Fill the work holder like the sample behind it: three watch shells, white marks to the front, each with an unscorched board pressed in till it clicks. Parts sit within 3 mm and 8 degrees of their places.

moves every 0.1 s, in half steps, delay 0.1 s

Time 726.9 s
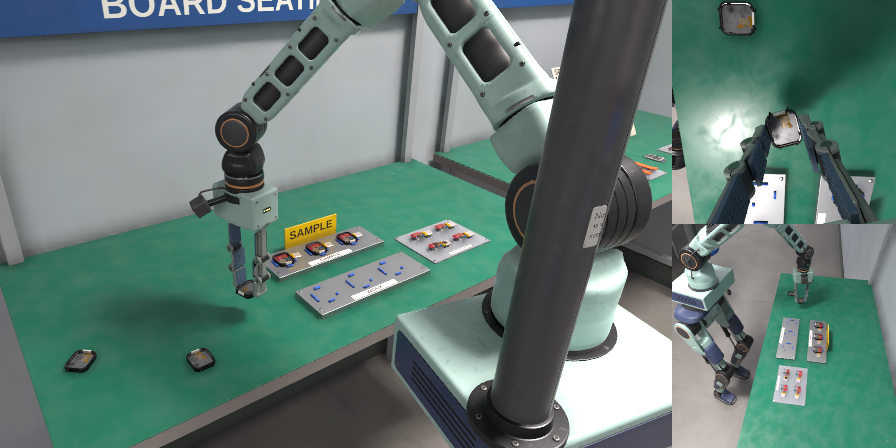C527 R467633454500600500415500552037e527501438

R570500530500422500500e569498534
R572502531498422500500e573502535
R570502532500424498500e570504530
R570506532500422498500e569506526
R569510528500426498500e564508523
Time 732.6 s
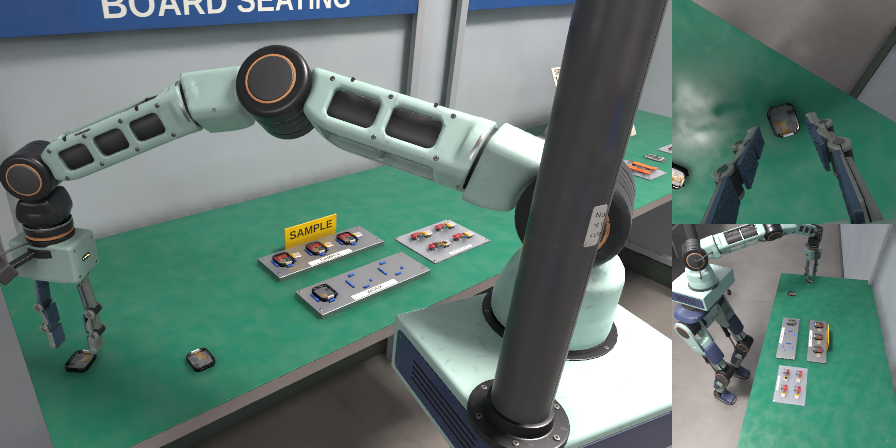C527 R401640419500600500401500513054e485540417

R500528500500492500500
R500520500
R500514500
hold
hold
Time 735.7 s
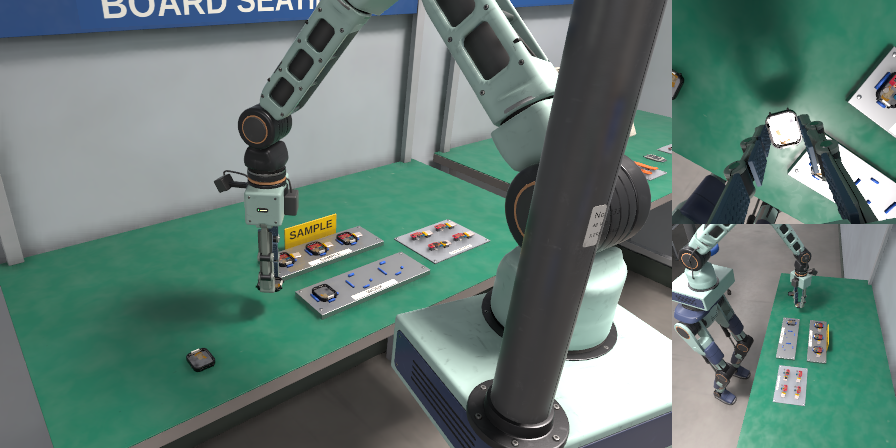C527 R477632459500600500511500599037e526496433

R607500562500564500500e553484513
R606504560500564500500
R606508560500564498500
R594516552500556498500
R577524544502548500500
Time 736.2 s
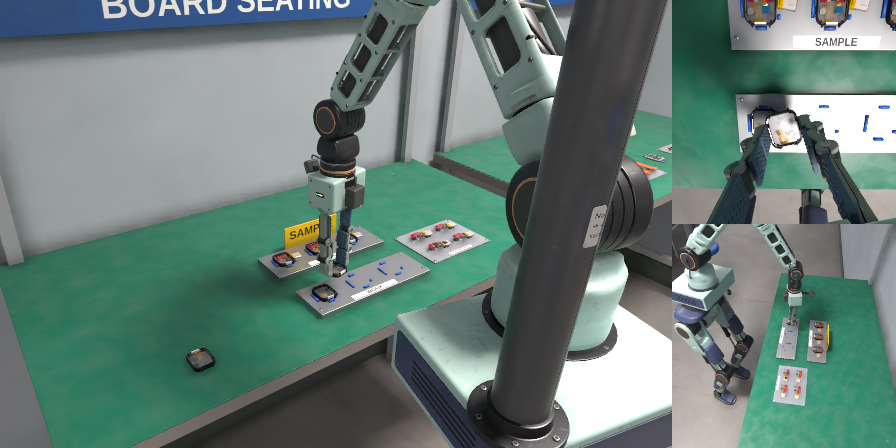C527 R506634474500600499566500575037e539492436

R553524528502532500500
R527518516500516498500
R508510506500506498500
hold
hold
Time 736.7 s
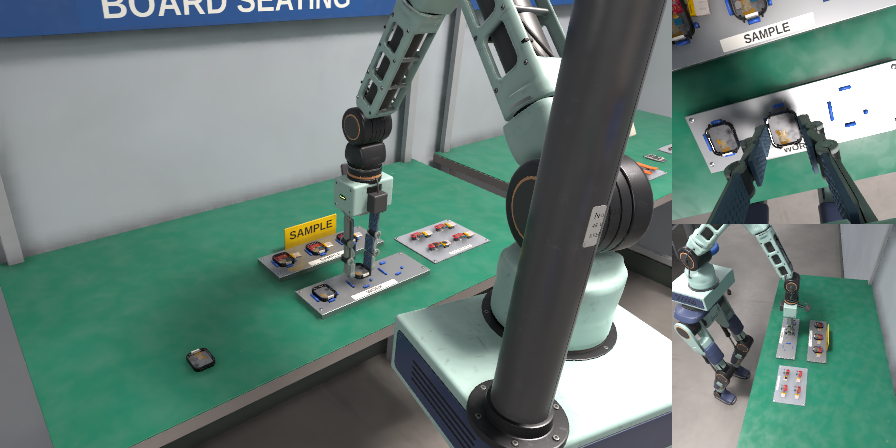C527 R516638480501600499580500560037e543495440

hold
R500500500
R500504500
R500512500500500502500
R500516500
R500514500
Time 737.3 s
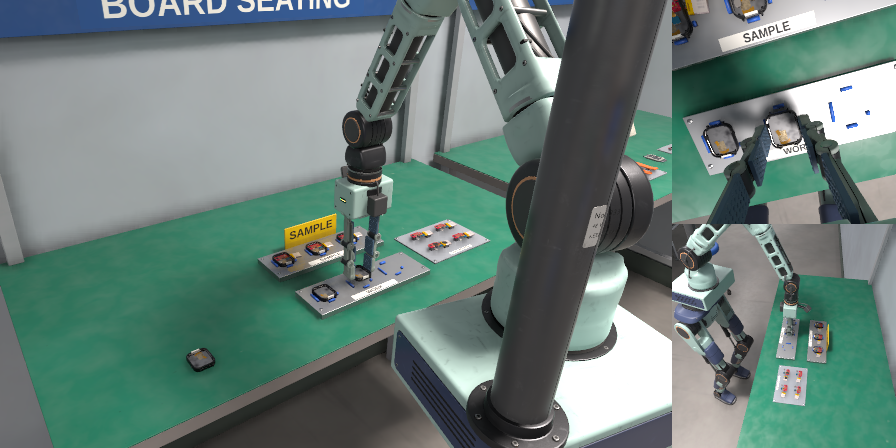C527 R516640479500600500580500560037e542495441

R500510500
R500508500
R500508500
R500508500
R500506500
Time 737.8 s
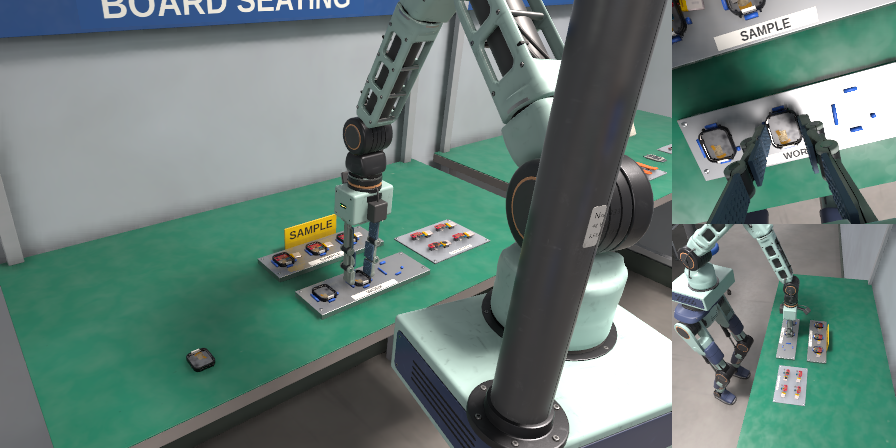C527 R516643479500600500580500560037e542497442

hold
hold
R500502500500500500513
hold
hold
hold
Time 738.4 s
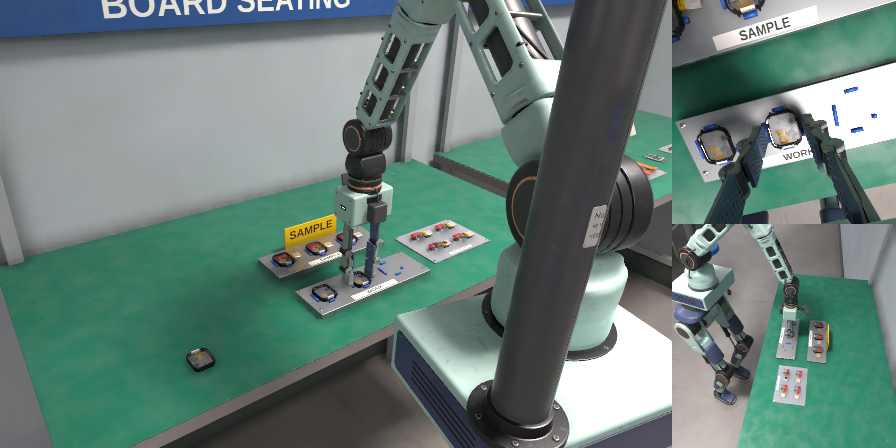C527 R516643479500600500580500560050e541498443

R500494500
R500482500
R493466496
R484456486
R465456468500502500504
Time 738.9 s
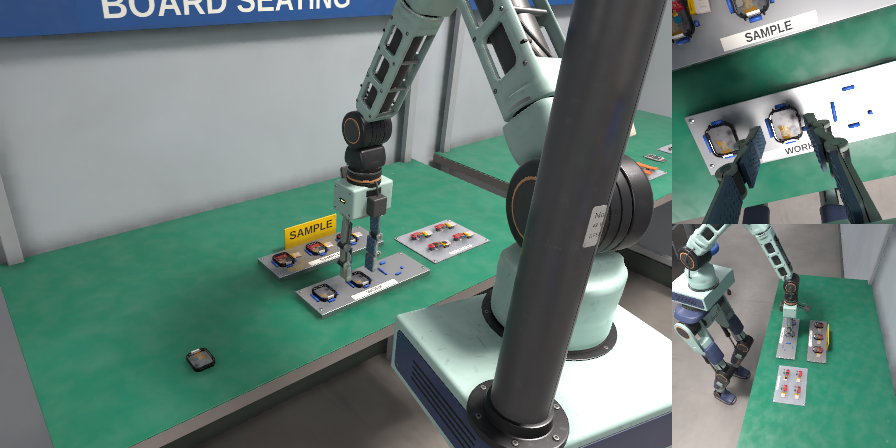C527 R515638479500600500580500560050e542495440

R443468446
R424484431500502498500
R414496423500504500500
R414500421498504500500
R413500419498504500500
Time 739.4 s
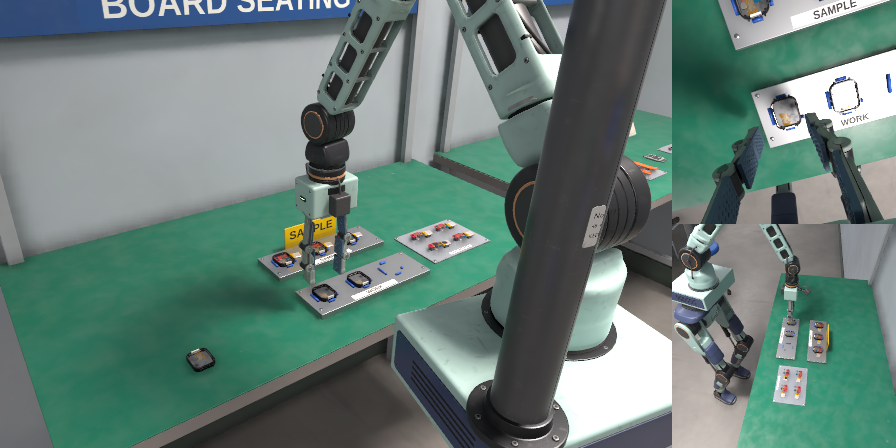C527 R497633463500600500582500558054e533490430

R409500418
R409500418500502500500
R411500418
R411500419500504502500
R413504419
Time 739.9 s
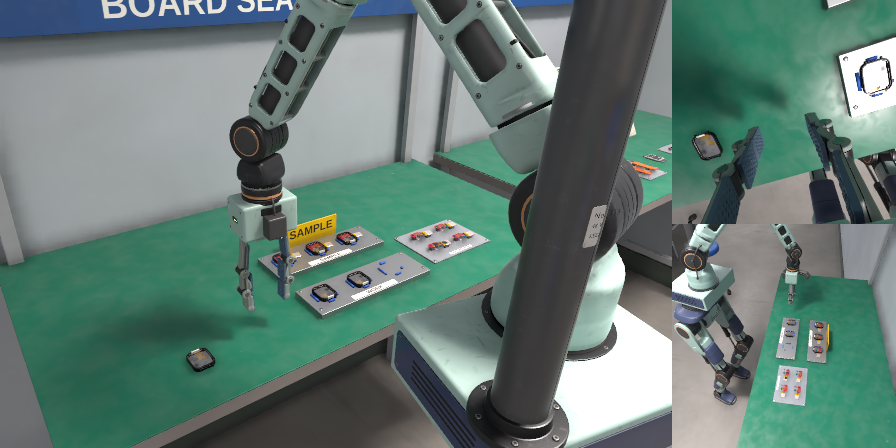C527 R472632441501600500583499556054e518491418

R411508419498504500500
R422516429
R435524440
R457522459
R478516479500502502500
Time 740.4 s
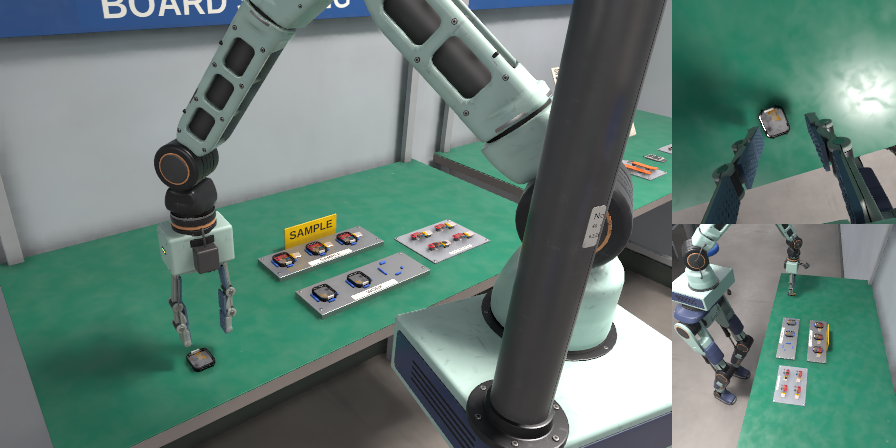C527 R451636423501600500584499554054e504497408

R493508496
R500504498
hold
hold
hold
R500514502500490500500
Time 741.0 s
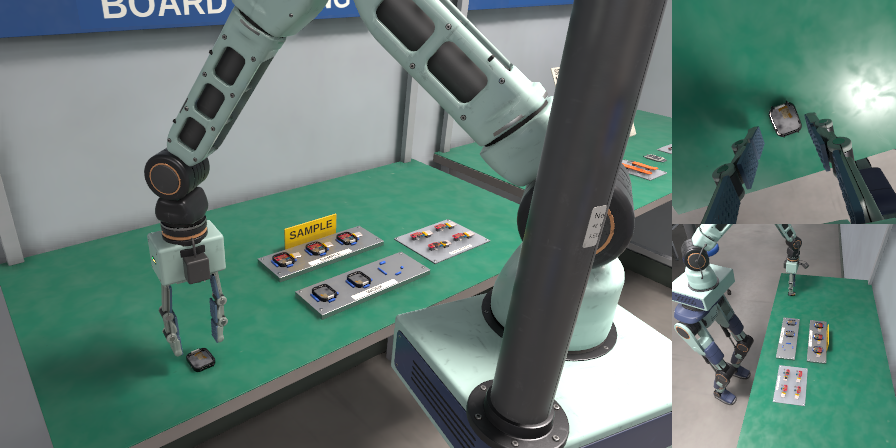C527 R449638421500600500585499553054e502499407

R503528503500482500500
R503534503500486500500
R502530501500492500500
R500522500
R500512500
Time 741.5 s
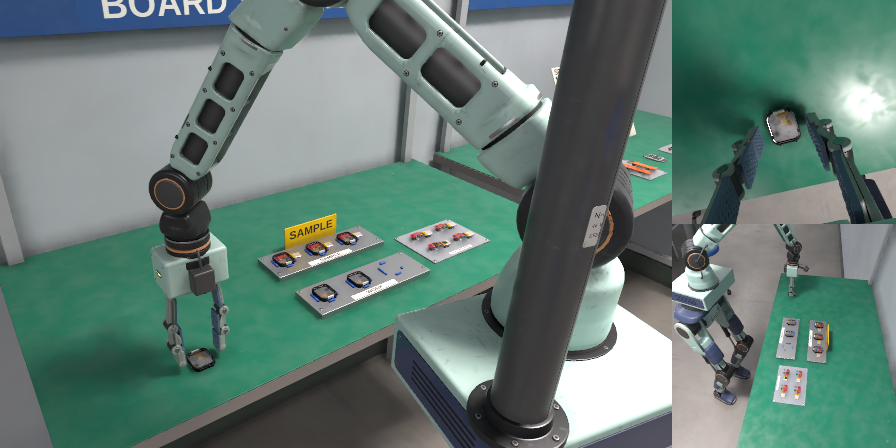C527 R450644422501600500579499561054e499503409

R500506500
hold
hold
hold
R500498500500500500480
hold
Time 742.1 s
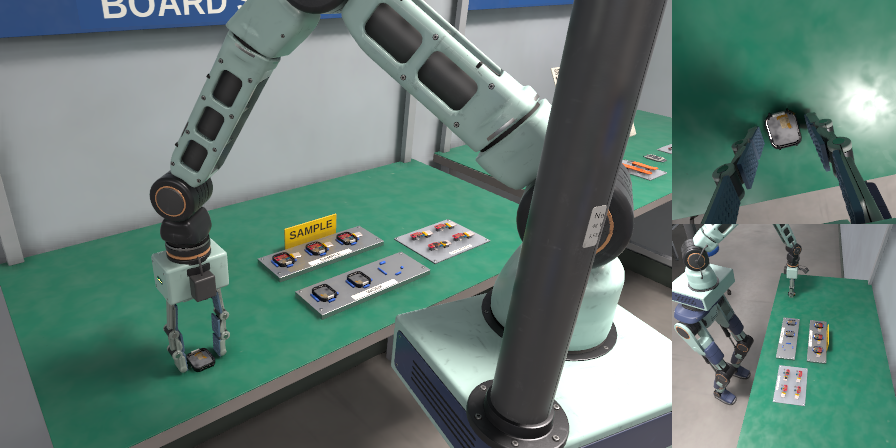C527 R450646422500600500579499561054e498504409

hold
hold
R500500500500500500494
hold
R500494500
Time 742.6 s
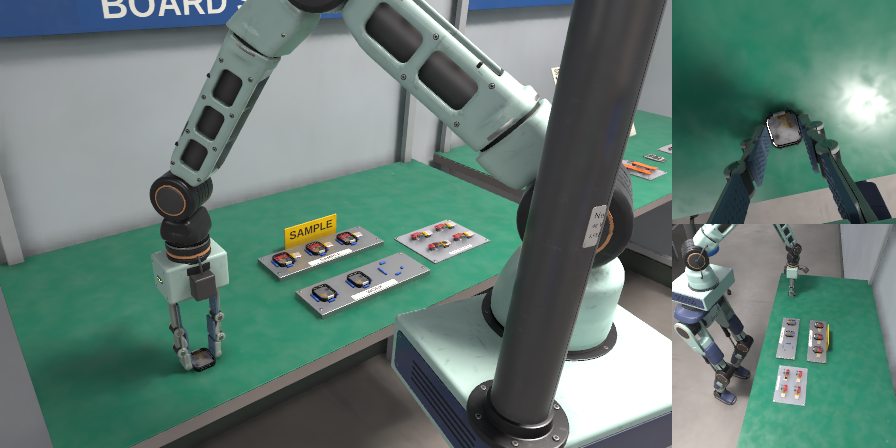C527 R450646422500600500579500561037e498504409

R500480500
R505462503500504500500
R513446511498514500500
R527446524498530500500
R543458541500548500500
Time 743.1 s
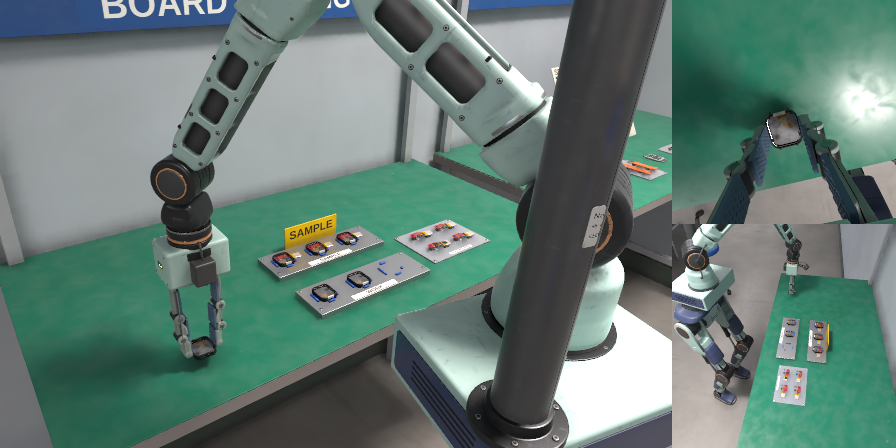C527 R451639423500600500582500557037e503499408

R558476551500564498500
R567490559500574498500
R570498563500576500500
R570500563500578500500
R568500563500576500500
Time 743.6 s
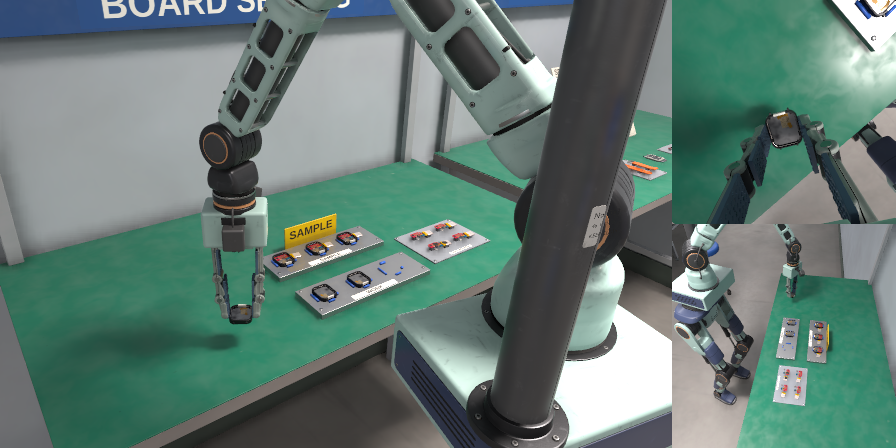C527 R467632436500600500600500501037e511491409

R568500563501576498500
R570500563501578498500
R569500561500576500500e520496522
R572500562500578500500e521498526
R569500561500576500500
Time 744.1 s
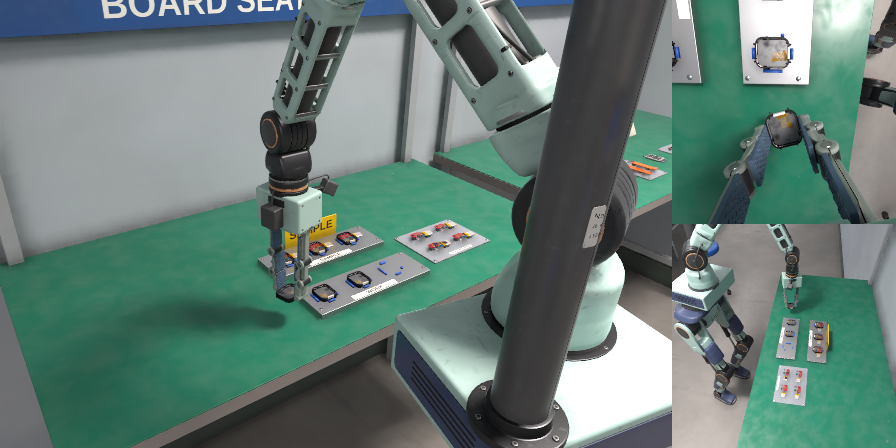C527 R486632452500600500575500434037e517490414

R569500561502576500500
R570500563501576498500
R570500563500576498500
R567500561500576500500
R569500561502576500500
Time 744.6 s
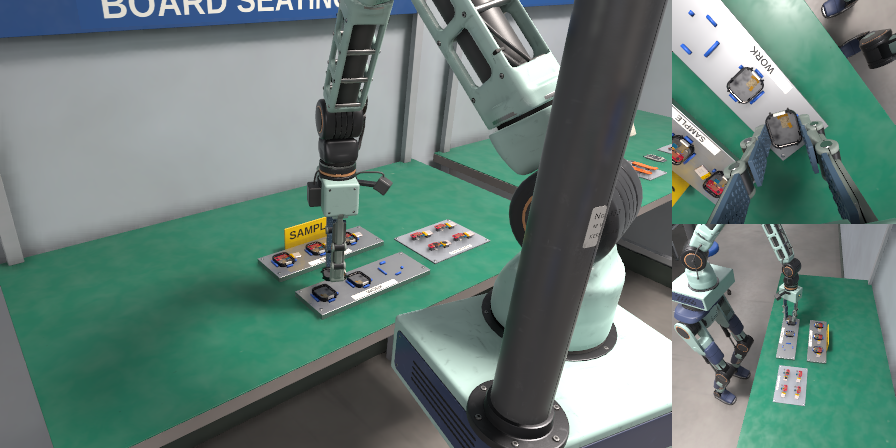C527 R505632469500600499511499401037e520491420

R569500561502576500500
R570504563500576500500
R569510561500574500500
R561518555502568500500
R551524545502556500500
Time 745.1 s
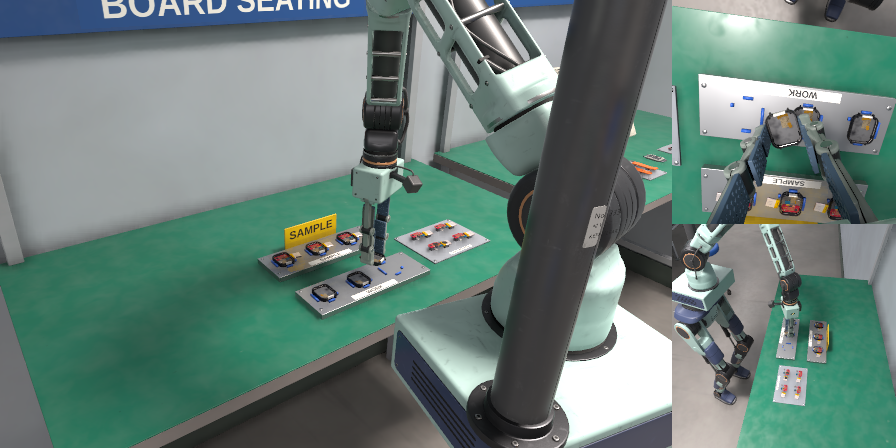C527 R524633485500600499443499418037e522496429

R533524531502536500500
R517518516500518500500
R507510504500508500500
hold
hold
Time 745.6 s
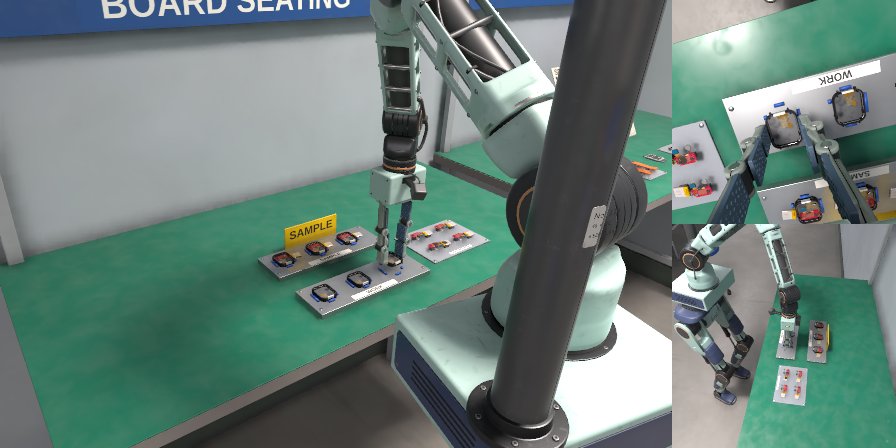C527 R533638492500600499420500440037e522502436

hold
hold
R500508500
R500514500
R500514502
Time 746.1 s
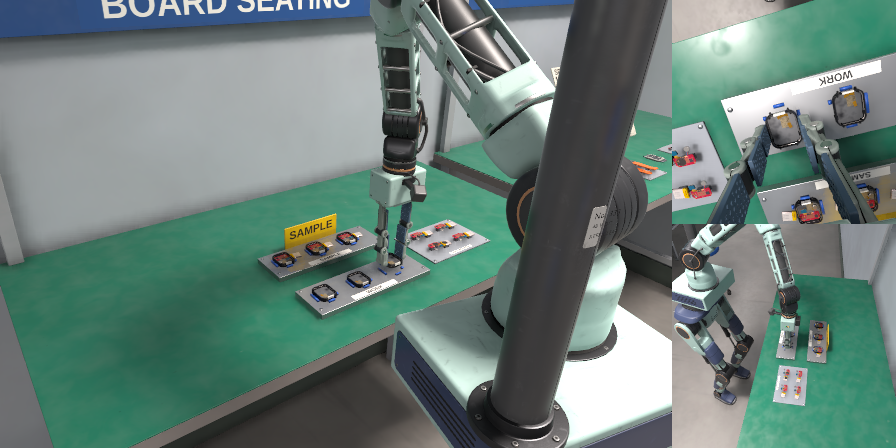C527 R533640492500600499420500440037e522502436

R500512500
R500510500
R500508500500502500500
R500508500
R500506500
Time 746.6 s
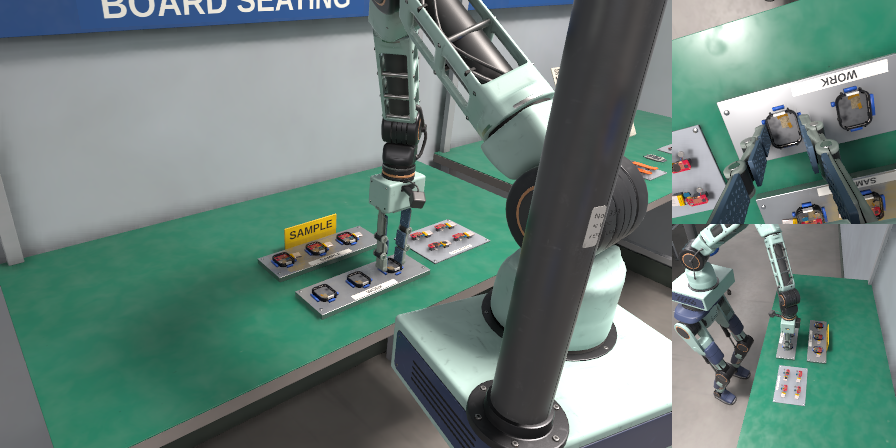C527 R533642492500600499420500441037e521504438

R500506500
hold
hold
R500500500500500500513
hold
hold
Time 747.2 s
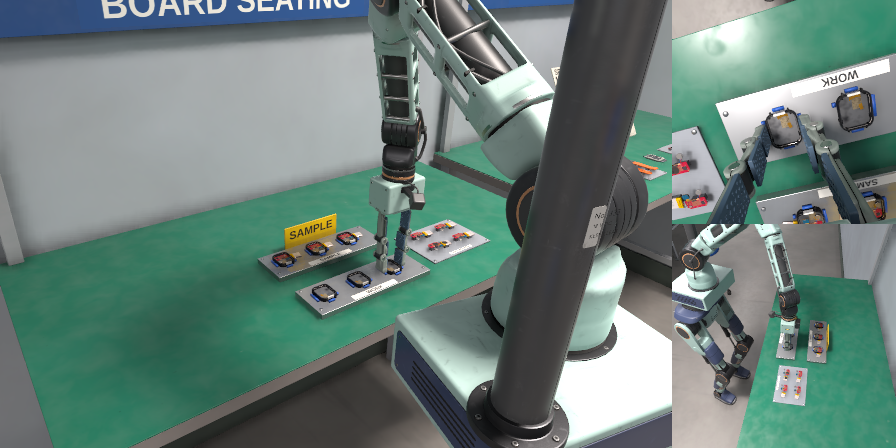C527 R533643492500600499419500441037e521505438

hold
hold
hold
R500494500
R500484500
R505468505500496500500
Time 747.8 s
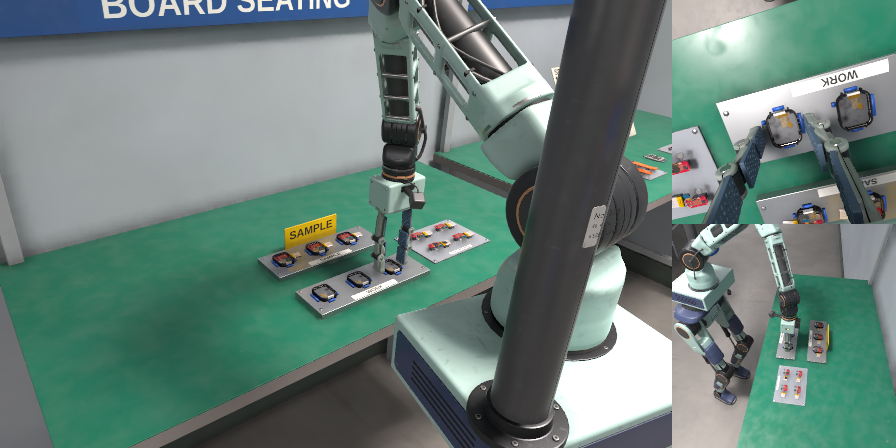C527 R533642492500600499420500441050e521505438

R516456513500488500500
R532456529500474500485
R553470544500460500500
R571484558500448500481
R576496565500440500500
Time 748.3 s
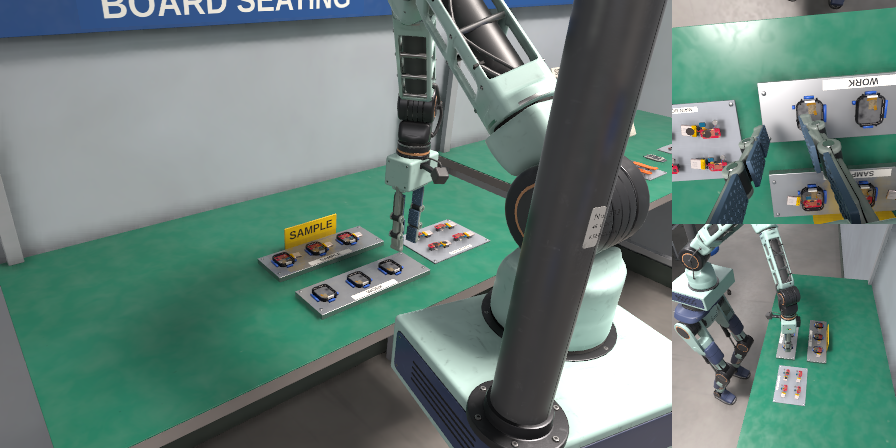C527 R542633499500600500436500423034e527500438

R582500570500436500500
R584500569500436500500
R584500569502436500500
R584500569502434500500
R582502570500436500500
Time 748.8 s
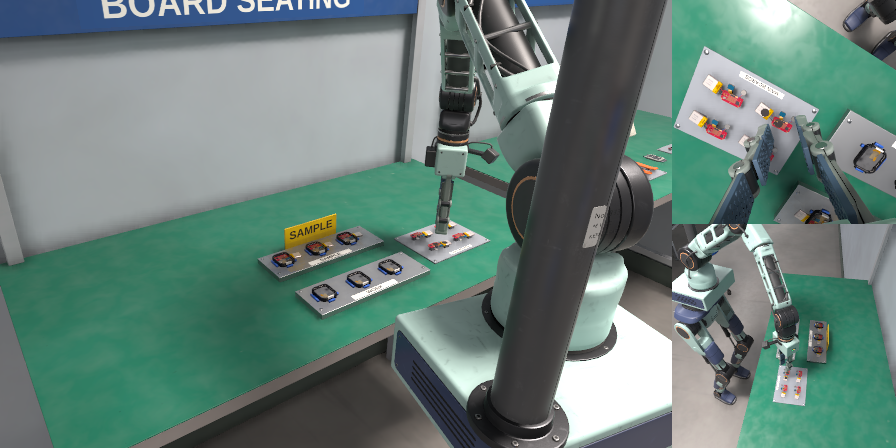C527 R564633517500600499490499400030e545506451

R579506568500438500500
R574514562502442500500
R560522549502454501500
R539520533502468501500
R519514518502484500500
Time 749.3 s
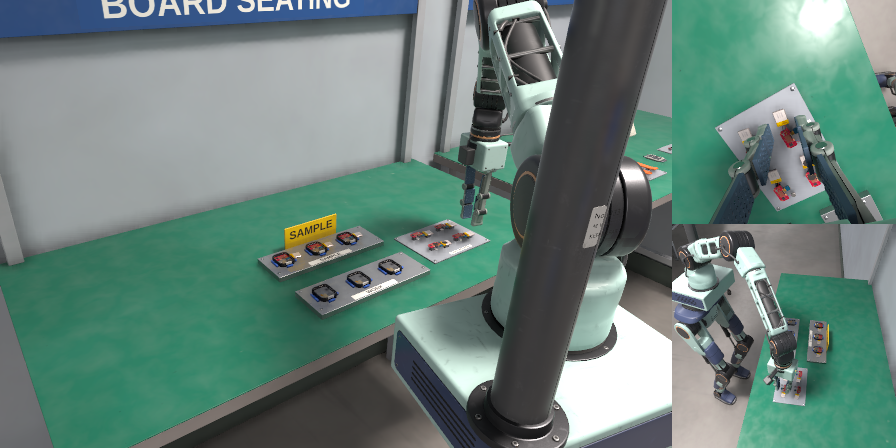C527 R584636533499600499540499408030e563519461

R506508507502494500500
R500504502
hold
hold
hold
R500512500
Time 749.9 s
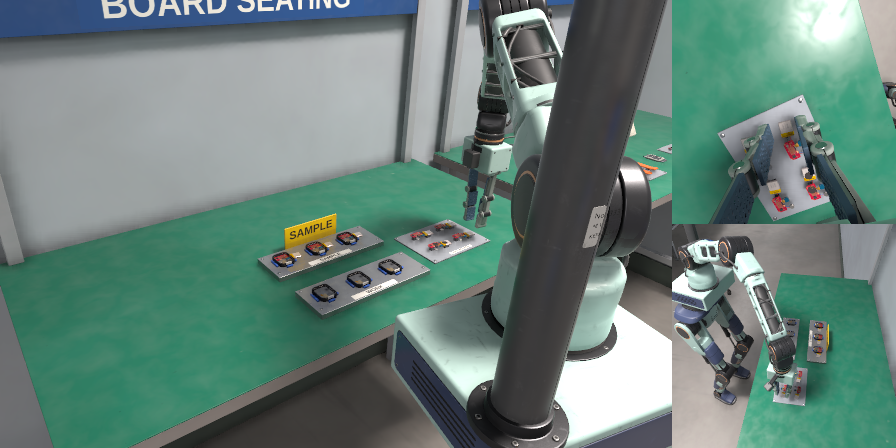C527 R585638534499600500545500411030e566522462

R500526500
R500532500
R500528500
R500520500
R498512500
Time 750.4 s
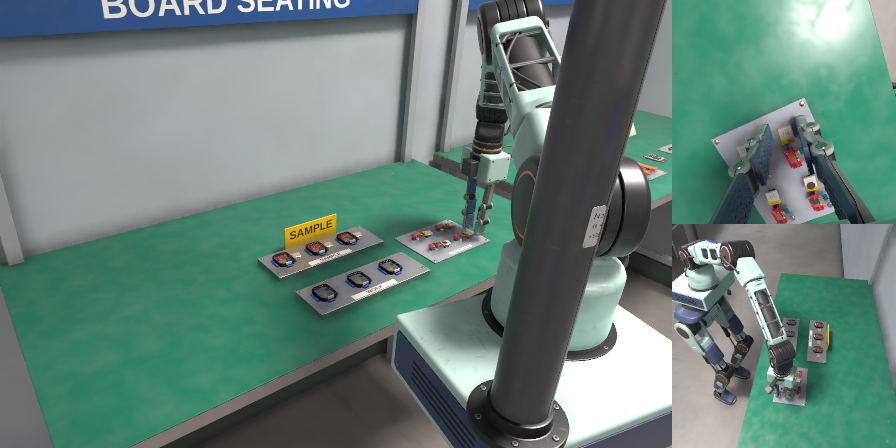C527 R585643534499600500545500411030e566526464

R498506500
hold
hold
R500500500500500500484
hold
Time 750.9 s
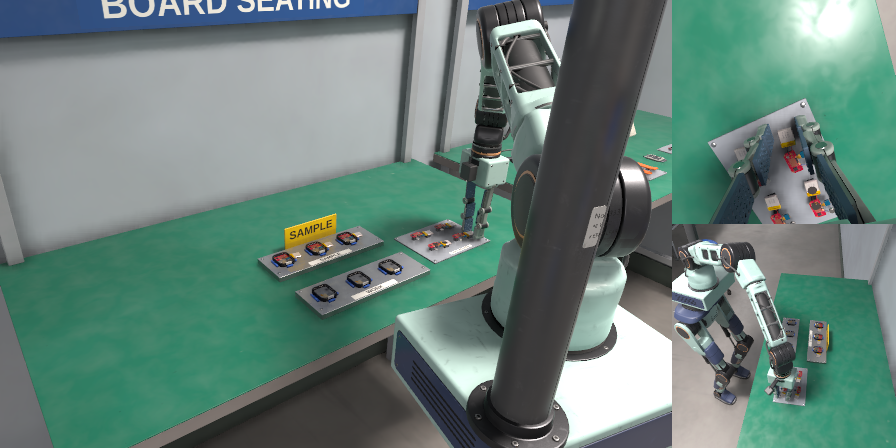C527 R585645534499600500545500411030e566527464

hold
hold
R500496500500500500494
R500486500
R500472498
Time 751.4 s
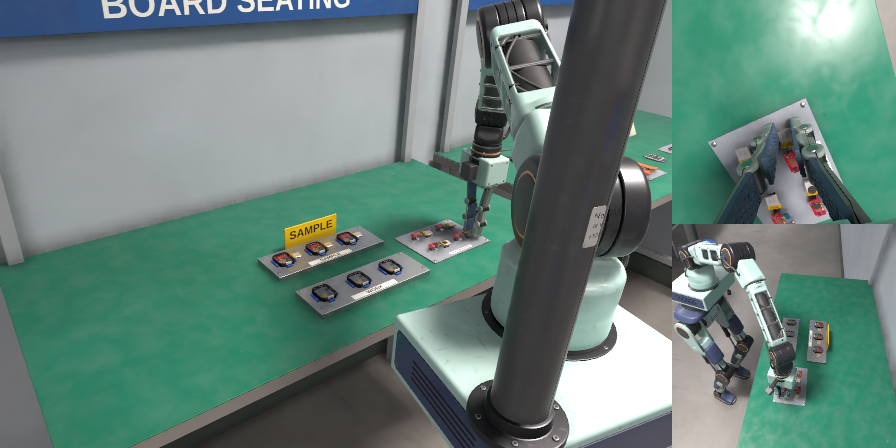C527 R585645534499600500545500411017e566526464

R491456490
R479448481
R456454464
R437470446
R424486435
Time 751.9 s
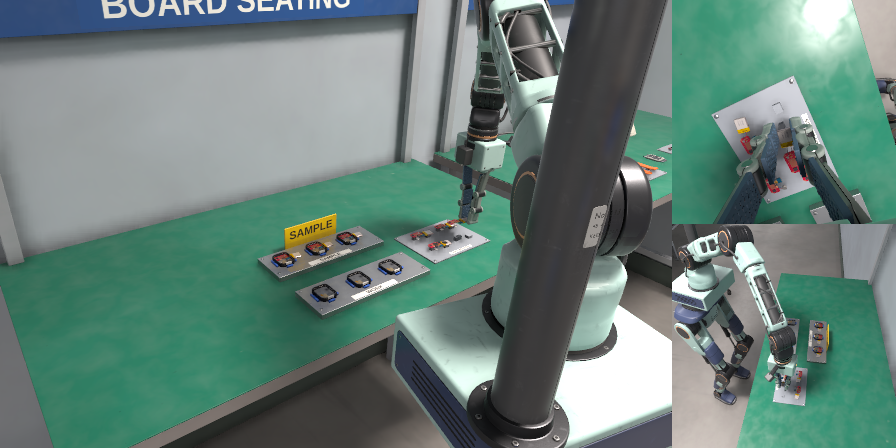C527 R578633529499600500545501411017e562516459

R419496432
R416500429
R416502431
R416510431
R419518432
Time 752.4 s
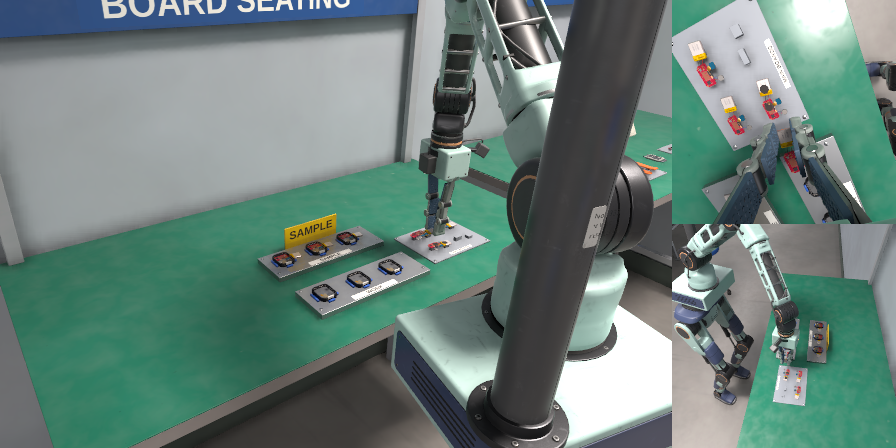C527 R555633510500600500545500411017e549502449

R431526441
R447530456
R469528475498500500500
R487518489
R495508497
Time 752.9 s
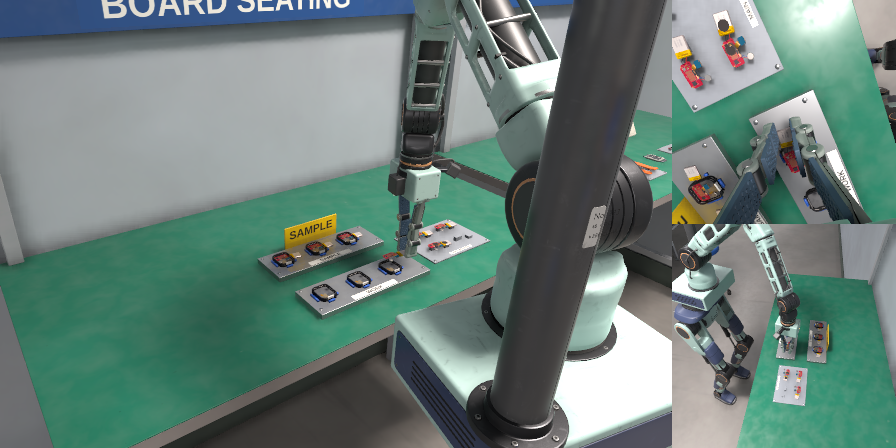C527 R541639499500600500545499411017e540500444

hold
hold
R500506502
R502512501
R502514501
R500510500
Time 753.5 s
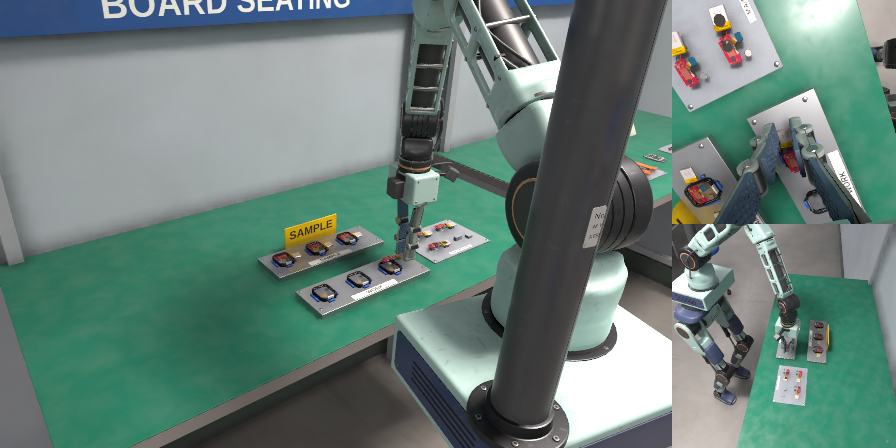C527 R541641499500600499545499411017e540502445

R500508500
R500508498
R500508500
R500506500
R500504500
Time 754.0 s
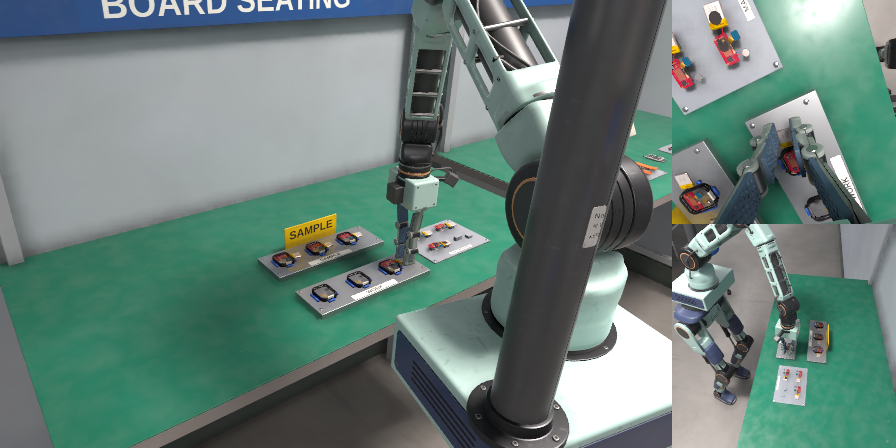C527 R541644499500600499545500411017e539503447

hold
hold
hold
R500500500500500500510
hold
hold
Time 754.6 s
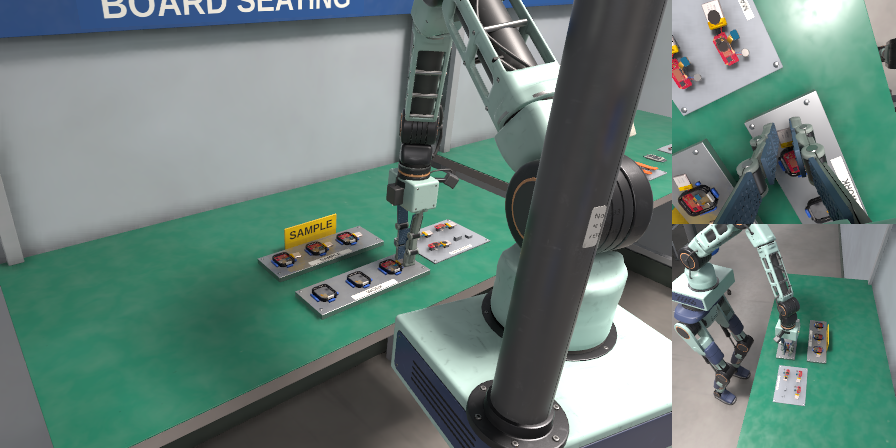C527 R541644499500600499545500411018e539504447

hold
R500492500
R500480500
R495472497500498500497
R488476493500494500500
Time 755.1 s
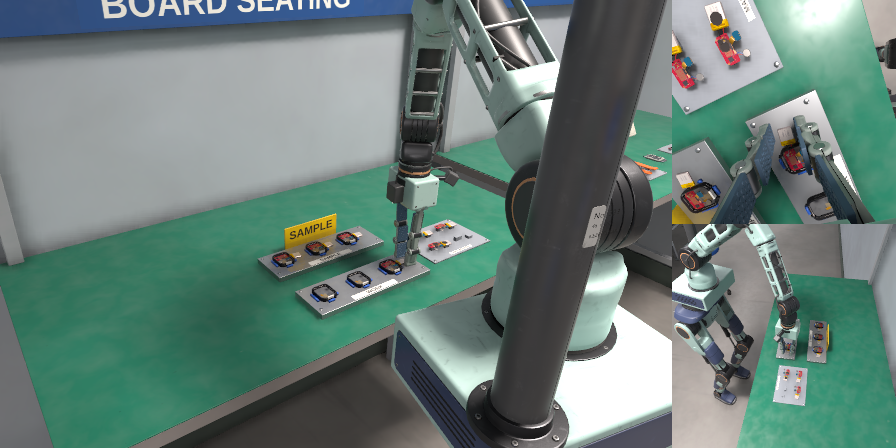C527 R541642499500600500545500411027e540502446

R476486488500488500473
R466496482500482500500
R464502480500480500500
R469508483500484498500
R479512489500488500500
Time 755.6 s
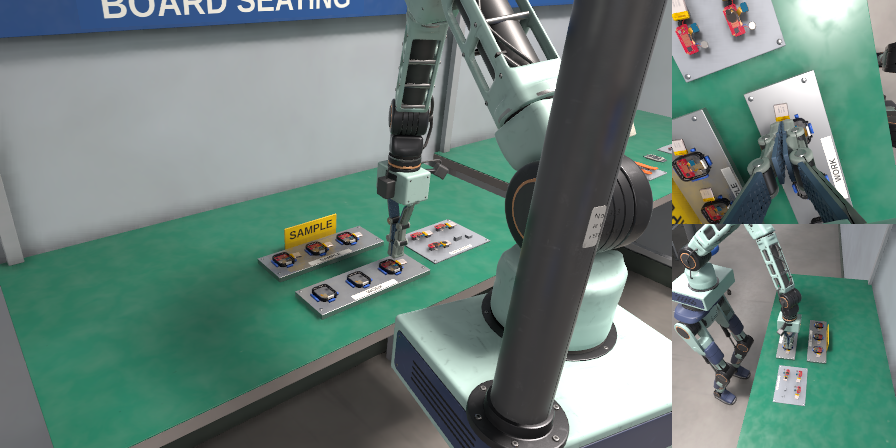C527 R534639495500600500555500417000e537499442

R490514494
R498514499
R500514500
R500512500
R500508500
